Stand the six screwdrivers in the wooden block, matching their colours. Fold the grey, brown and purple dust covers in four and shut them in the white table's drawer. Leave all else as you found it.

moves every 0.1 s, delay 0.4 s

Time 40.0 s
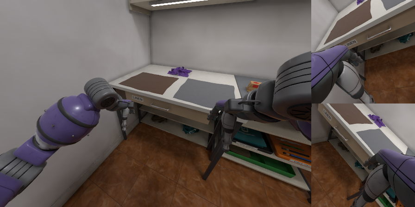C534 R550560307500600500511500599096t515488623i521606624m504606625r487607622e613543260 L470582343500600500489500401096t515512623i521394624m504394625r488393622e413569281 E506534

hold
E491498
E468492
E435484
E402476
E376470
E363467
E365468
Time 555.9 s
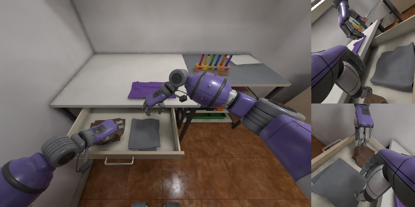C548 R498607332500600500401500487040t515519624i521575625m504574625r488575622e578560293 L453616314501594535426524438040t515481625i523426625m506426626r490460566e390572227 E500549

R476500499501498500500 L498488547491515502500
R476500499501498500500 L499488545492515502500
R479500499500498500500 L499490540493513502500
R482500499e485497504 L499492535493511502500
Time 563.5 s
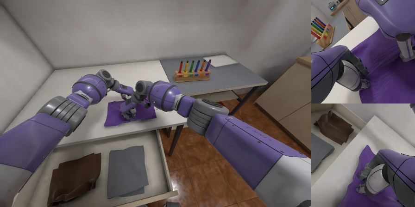C548 R464626338500600500402500480006t514531626i521553626m504552626r487549623e540563297 L459626370500600504402501481002t515465625i525445626m507450626r490460566e434562296 E500549

Rt507552471i497475486m501489492 Lt504461481i495517491m497518489r500500497
R501504500 Lt507451470i493523487m497524484
R501505500i497474485 Lm498523484r500500497
Li494524487r500500497
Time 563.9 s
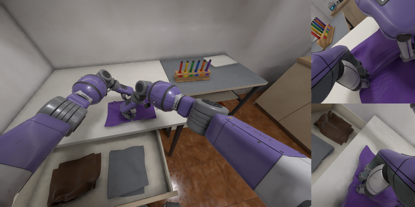C548 R464626338500600500402500480001t515533625i521548625m504550625r487548622e540563297 L459626370500600504402501481000t516464626i524449626m506450626r490460565e434562296 E500549

hold
Lr500500497
Rt507548471 Lr500499497
L499505499
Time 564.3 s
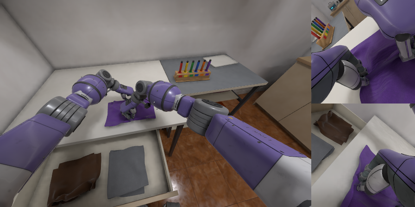C548 R464626338500600500402500480000t515535625i521549625m505551625r487549622e540563297 L459626370500600504402501481000t516460625i524449626m506451626r490460562e434562296 E500549

Lr500499498
Lr500499498
R501500500 L499500499
R501492500 L499493499r500499499
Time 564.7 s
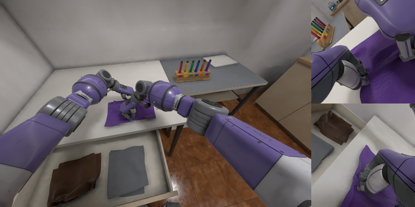C548 R464626338500600500402500480000t515535625i521549625m505551625r487549622e540563297 L459626370500600504402501481000t517460624i524449626m506451626r490459558e434562296 E500549

R500485501500501500500 L500485499500500501500
R500481501 L500481499
R500481500 L500481498
R500481501 L500481499499500500500
R499485501 L501486500
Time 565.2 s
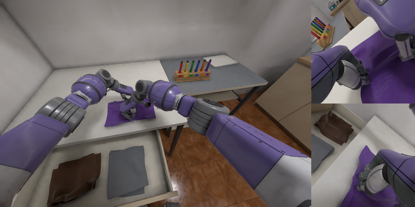C548 R465623338500600500402500480000t515535625i521549625m505551625r487549622e542562297 L459624369499600504402500481000t517460624i525449626m506452625r490458556e432562294 E500549

L500493500
hold
hold
hold
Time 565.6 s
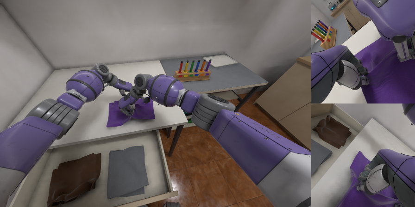C548 R465615338500600500402500481000t515535625i521549625m505551625r487548622e544559299 L459615369499600504402499481000t517460624i525449626m506452625r490457556e428561294 E500549

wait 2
R500500499 L500501499
hold
R501501499
R501501500
hold
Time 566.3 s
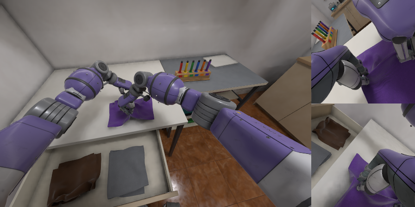C548 R464614338500600500402500481000t515535625i521549625m505551625r487548622e544559299 L459614369499600503402499481000t517460624i525449626m506452625r490457556e428561294 E500549

hold
R500493500 L500494500
R500486500 L500486500
R500480500 L500479500
